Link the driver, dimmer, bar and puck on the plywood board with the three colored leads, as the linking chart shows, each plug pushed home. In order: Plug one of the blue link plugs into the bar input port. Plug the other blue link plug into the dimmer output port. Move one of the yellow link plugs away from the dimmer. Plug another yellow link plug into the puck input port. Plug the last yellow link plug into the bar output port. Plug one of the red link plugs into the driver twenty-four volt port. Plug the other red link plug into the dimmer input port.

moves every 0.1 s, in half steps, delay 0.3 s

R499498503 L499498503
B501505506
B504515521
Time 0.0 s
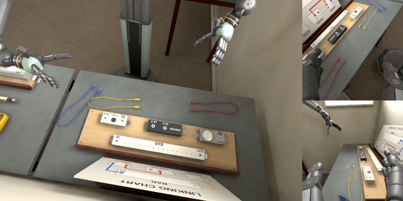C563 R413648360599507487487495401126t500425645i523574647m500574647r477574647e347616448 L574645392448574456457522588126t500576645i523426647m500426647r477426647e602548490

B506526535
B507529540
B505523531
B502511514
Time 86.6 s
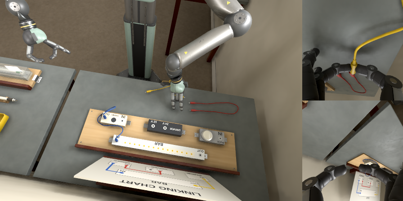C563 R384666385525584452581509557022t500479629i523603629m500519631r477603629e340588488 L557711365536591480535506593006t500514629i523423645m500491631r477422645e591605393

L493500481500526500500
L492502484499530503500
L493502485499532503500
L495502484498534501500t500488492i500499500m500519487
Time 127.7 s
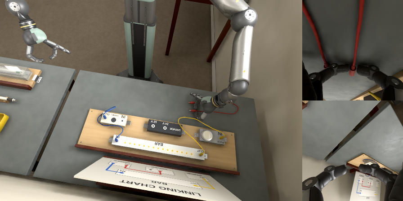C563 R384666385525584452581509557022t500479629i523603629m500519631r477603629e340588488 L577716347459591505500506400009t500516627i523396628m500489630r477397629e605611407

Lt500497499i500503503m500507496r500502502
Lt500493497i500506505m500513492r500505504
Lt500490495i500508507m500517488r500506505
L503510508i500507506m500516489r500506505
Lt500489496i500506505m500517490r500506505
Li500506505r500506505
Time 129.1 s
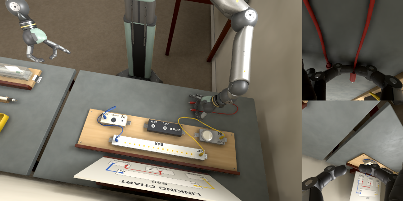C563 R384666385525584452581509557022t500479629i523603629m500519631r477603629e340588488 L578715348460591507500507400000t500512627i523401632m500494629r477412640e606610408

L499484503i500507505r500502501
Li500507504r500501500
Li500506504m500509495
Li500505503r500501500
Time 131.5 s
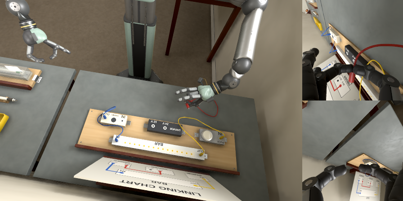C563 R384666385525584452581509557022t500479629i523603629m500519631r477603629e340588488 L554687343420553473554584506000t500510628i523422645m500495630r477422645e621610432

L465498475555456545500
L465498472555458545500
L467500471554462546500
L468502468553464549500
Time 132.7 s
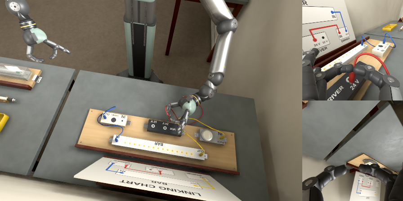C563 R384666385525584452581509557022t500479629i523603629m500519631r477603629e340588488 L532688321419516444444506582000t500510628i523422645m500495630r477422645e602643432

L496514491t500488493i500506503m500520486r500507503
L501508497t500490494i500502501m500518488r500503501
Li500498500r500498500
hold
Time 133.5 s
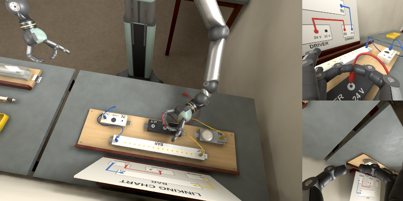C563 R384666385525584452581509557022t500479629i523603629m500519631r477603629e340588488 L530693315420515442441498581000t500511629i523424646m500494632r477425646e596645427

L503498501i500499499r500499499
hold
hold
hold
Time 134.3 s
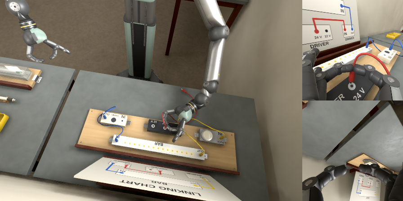C563 R384666385525584452581509557022t500479629i523603629m500519631r477603629e340588488 L530693315420515442441498581000t500510629i523423645m500494632r477423645e596645427

hold
hold
hold
hold
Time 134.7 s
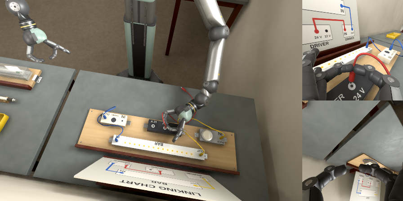C563 R384666385525584452581509557022t500479629i523603629m500519631r477603629e340588488 L530693315420515442441498581000t500510629i523423645m500494632r477423645e596645427

hold
hold
hold
L498486511
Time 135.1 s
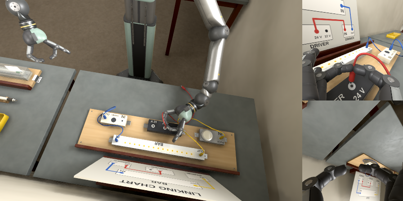C563 R384666385525584452581509557022t500479629i523603629m500519631r477603629e340588488 L530693315420515442441498581000t500510629i523423645m500494632r477423645e596645427

L497474521499500498500
L496472534493502493500e530484524
L492480543485506484500
L492484546472514471500
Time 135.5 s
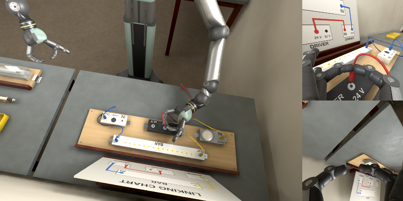C563 R384666385525584452581509557022t500479629i523603629m500519631r477603629e340588488 L530690317420515442441498581000t500511629i523423645m500494632r477423645e598645429

L492488543460522459500
L493492538451526453500
L495494532447530451500t500487491m500522483r500499500
L495496532445534452500t500485489m500524480
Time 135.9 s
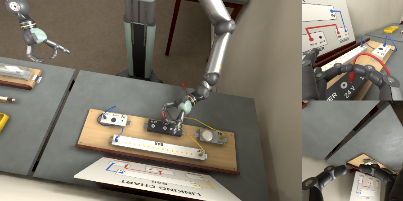C563 R384666385525584452581509557022t500479629i523603629m500519631r477603629e340588488 L528687326418521447453527584000t500511629i523423645m500494632r477423645e606638433

L496498534446534454500t500483488m500527477
L495500532446536454500t500481485m500529473
L495500532445540452500t500479484m500532470
L493502530447542455500t500478483m500533468
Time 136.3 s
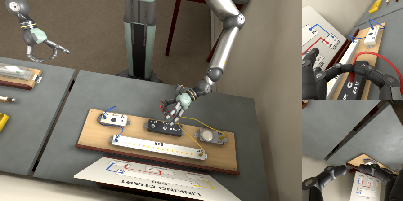C563 R384666385525584452581509557022t500479629i523603629m500519631r477603629e340588488 L526687333416532456490571570000t500510629i523423645m500494631r477422645e612629431

L493504530449542457500
L493506530449544457500
L495506529449548457500
L494508528450550459500
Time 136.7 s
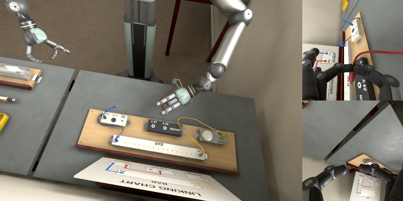C563 R384666385525584452581509557022t500479629i523603629m500519631r477603629e340588488 L525688340417545467535588533000t500510629i523423645m500494632r477422645e614622428

L494510528452552459500
L494512528455556460500
L492512524458558461500
L494514523459560462500
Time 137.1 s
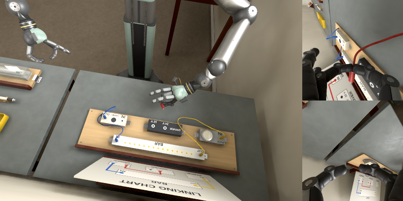C563 R384666385525584452581509557022t500479629i523603629m500519631r477603629e340588488 L524691346423560477564575481000t500510629i523423645m500494632r477422645e614617424

L494516523462562463500
L494518520466564465500
L495520518467566467500
L494526516471568469500
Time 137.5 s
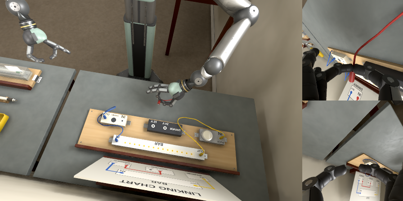C563 R384666385525584452581509557022t500479629i523603629m500519631r477603629e340588488 L523694351433573487563547438000t500510629i523423645m500494632r477422645e611614417

L494532516476568470500e456496447
L495536515483556478500e458500453
L496538512490540485500e466506470
L499538510495520492500e476512482
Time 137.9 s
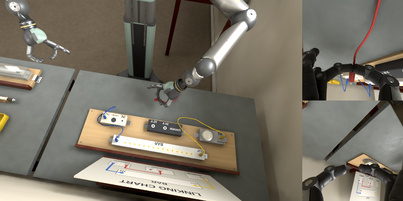C563 R384666385525584452581509557022t500479629i523603629m500519631r477603629e340588488 L522701355452588500523513404000t500510629i523423645m500494632r477422645e604614407

L502536506498506497500t500479483m500532469r500501500
L502532503t500482486i500503501m500529475r500504501
L499528503t500485490i500506502m500525481r500506502
L499522503t500489493i500505502m500520486r500504502
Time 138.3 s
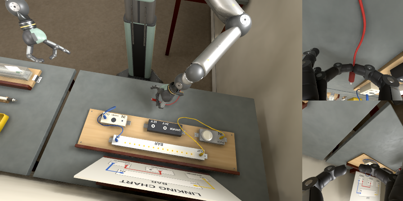C563 R384666385525584452581509557022t500479629i523603629m500519631r477603629e340588488 L521709357459591505505507400000t500510629i523423645m500494632r477422645e599616403

L501518502t500488491i500502501m500521484r500500501
L500520504t500485490i500502501m500524481r500497499
Lt500483487i500502501m500527477
L503516508t500481486m500529474r500497499
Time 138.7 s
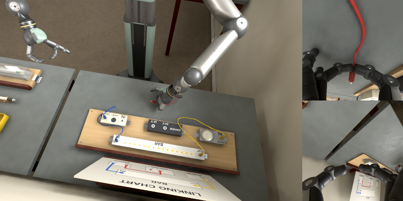C563 R384666385525584452581509557022t500479629i523603629m500519631r477603629e340588488 L521713356459591506505508400000t500510630i523422645m500494632r477427647e597617402

Lt500479483m500532470r500498499
Lt500478481i500504502m500534466
hold
Li500504502
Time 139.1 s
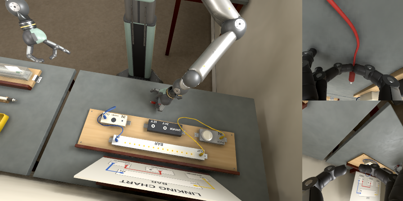C563 R384666385525584452581509557022t500479629i523603629m500519631r477603629e340588488 L521714356459591507505510401000t500510630i523418643m500494632r477423646e596618401

Lt500478482i500502501
Lt500483486i500501501m500528474r500495498
Lt500496495i500493497m500509489r500484491
Lt500508499i500488493m500491498r500484491
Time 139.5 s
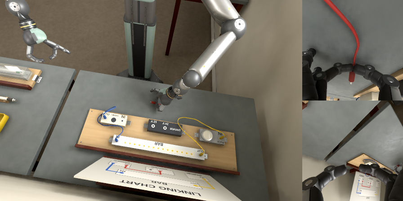C563 R384666385525584452581509557022t500479629i523603629m500519631r477603629e340588488 L521714356459591507505510401000t500510629i523418642m500494632r477423645e596618401

Lt500511500m500486499r500483489
Lt500512501i500493495m500485500r500487490
Lt500507501i500492494m500492501r500491493
Lt500503500i500492493
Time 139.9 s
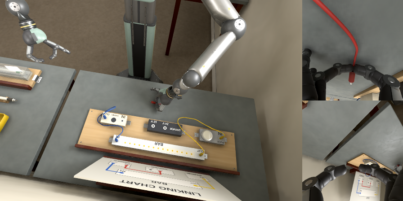C563 R384666385525584452581509557022t500479629i523603629m500519631r477603629e340588488 L521715357459591506505509401004t500513628i523407636m500491629r477409638e596618402

Li500493493
L501492502i500498498m500501500
L501484502t500499500
L501474502i500501502
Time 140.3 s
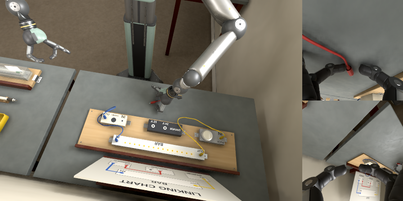C563 R384666385525584452581509557022t500479629i523603629m500519631r477603629e340588488 L521716357459591505505508400023t500521629i523398629m500480631r477397629e597618403

L501466502
L501464502
L501466502
L501472502
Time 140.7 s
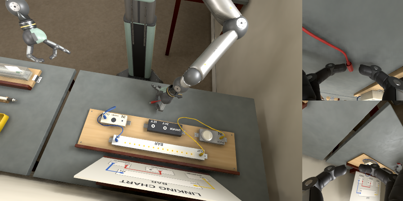C563 R384666385525584452581509557022t500479629i523603629m500519631r477603629e340588488 L521712357459591504505507400022t500521628i523396628m500481630r477397629e598616403

L503478501
L501488502
hold
L501498502
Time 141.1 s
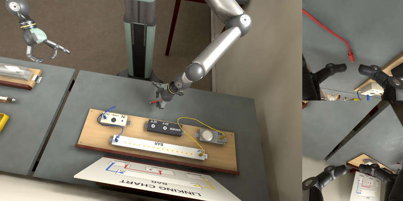C563 R384666385525584452581509557022t500479629i523603629m500519631r477603629e340588488 L521705357459591504505507400022t500521628i523399630m500481630r477397629e600614403

L501498502
hold
hold
hold
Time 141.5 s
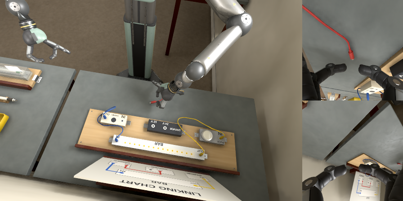C563 R384666385525584452581509557022t500479629i523603629m500519631r477603629e340588488 L521704357459591504505507400022t500521628i523399630m500481630r477397629e600614403

hold
hold
hold
hold
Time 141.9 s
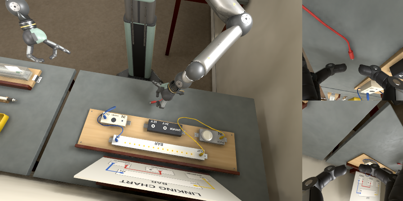C563 R384666385525584452581509557022t500479629i523603629m500519631r477603629e340588488 L521704357459591504505507400022t500521628i523399630m500481630r477397629e600614403

hold
hold
hold
hold
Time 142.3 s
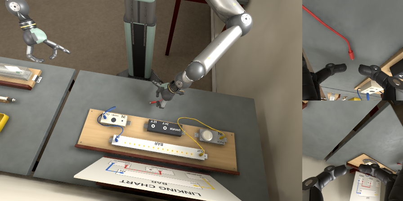C563 R384666385525584452581509557022t500479629i523603629m500519631r477603629e340588488 L521704357459591504505507400022t500521628i523399630m500481630r477397629e600614403

hold
L499512510500484500500
L496528517499468498500
L496534517497466499500
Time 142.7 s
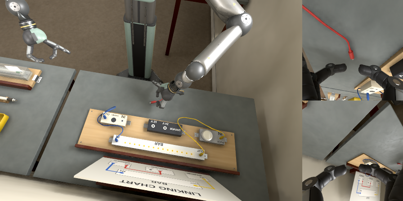C563 R384666385525584452581509557022t500479629i523603629m500519631r477603629e340588488 L521704357459591504507507400022t500521628i523399630m500481630r477397629e600614403

L497532514498472501500
L498530508498484501500
L499528503
L501524502
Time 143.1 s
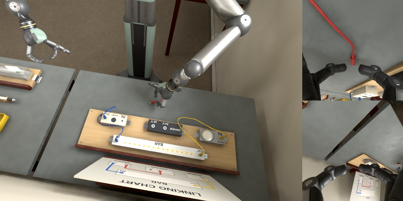C563 R384666385525584452581509557022t500479629i523603629m500519631r477603629e340588488 L520712360460591494529506404022t500521628i523399630m500481630r477397629e603618408

L503520501
L501510502
Lt500501501i500501501
hold
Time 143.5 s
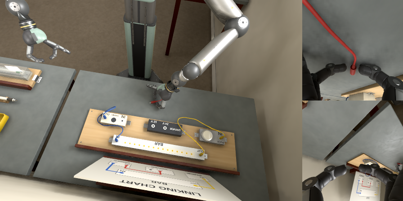C563 R384666385525584452581509557022t500479629i523603629m500519631r477603629e340588488 L520716360459591493530506405021t500520628i523397629m500481630r477397629e602620409

Lt500502502
Lt500500502i500500499m500502500
Lt500497501m500505500
hold
Lt500496501m500505500
Lm500505500
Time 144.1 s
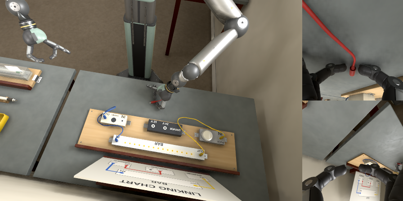C563 R384666385525584452581509557022t500479629i523603629m500519631r477603629e340588488 L520716359460591493530506405020t500520628i523398629m500482630r477397629e602620408

Lt500497501m500505500
Lt500497501m500505500
Lt500497501i500499499m500505500
Lt500499501m500501500
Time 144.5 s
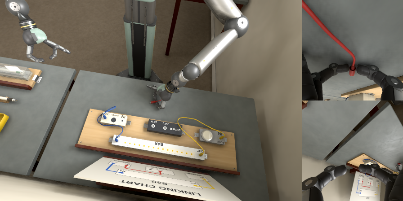C563 R384666385525584452581509557022t500479629i523603629m500519631r477603629e340588488 L520716359460591493530506405010t500516628i523398630m500488631r477397629e602620408

Lt500498498i500501500m500506496r500501501
Li500502502r500503503
Lt500496498i500503503m500509495r500504504
Lt500495498i500504504r500505504
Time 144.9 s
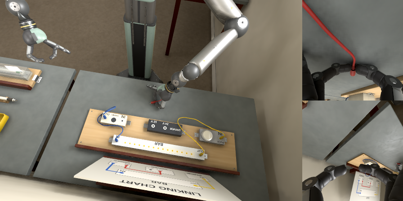C563 R384666385525584452581509557022t500479629i523603629m500519631r477603629e340588488 L520716359460591493530506405006t500514629i523398630m500490631r477397629e602620408

Lt500494498i500505504m500509495r500504503
Li500506505m500510494r500502502
hold
L502498503t500493497m500512493r500499499
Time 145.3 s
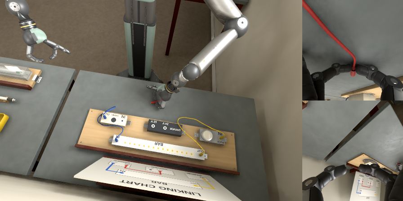C563 R384666385525584452581509557022t500479629i523603629m500519631r477603629e340588488 L520716360459591493530506405006t500515628i523398630m500491631r477403634e601620408

L502490503
L501484502t500491495i500506505m500513492r500502501
L501478502t500490495i500506505m500514492r500504503
L501474502i500506504m500514491r500506504
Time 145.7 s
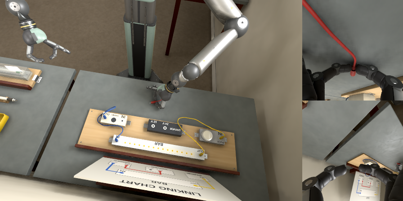C563 R384666385525584452581509557022t500479629i523603629m500519631r477603629e340588488 L520716360460591494530507405006t500515629i523400632m500491631r477405636e602620408

L501476502t500493496i500505504m500510494r500507504
L501484502i500504503r500506503
L501494502i500505503m500510494r500506503
Li500503502r500507504
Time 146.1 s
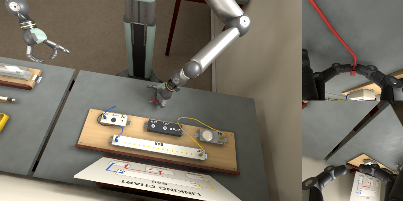C563 R384666385525584452581509557022t500479629i523603629m500519631r477603629e340588488 L520711360460591493530506405006t500515629i523409638m500491631r477411640e603618409

Lr500507504
L501496502t500492495i500502501m500512493r500505502
L501482502t500489493i500501500m500517489r500502501
L502468499501498502500i500501501r500501500
